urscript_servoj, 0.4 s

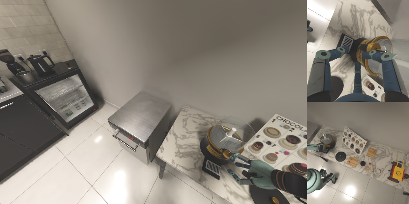R joints 21 9 134 65 43 -75, 373 8 195, 30 51 -80, 95 -10 30, 41, tips 0 -34 146, 11 15 140, -30 17 147. Torso joints 269. Base. Camera 42 250 745, 63 38 -68, 52 -86 0
servoj([0.3613, 0.1642, 2.3352, 1.1386, 0.7578, -1.3028])
rq_move(181)
set_thumb([0.000, -0.034, 0.146])
set_index([0.011, 0.015, 0.140])
set_middle([-0.030, 0.017, 0.147])
set_torso([0.269])
set_base([0.000, 0.000, 0.0000])

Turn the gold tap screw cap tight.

servoj([0.2543, 0.1998, 2.2828, 1.1524, 0.7042, -1.2311])
rq_move(156)
set_index([0.039, 0.009, 0.148])
set_middle([-0.029, 0.017, 0.147])
set_base([0.000, 0.001, 0.0012])
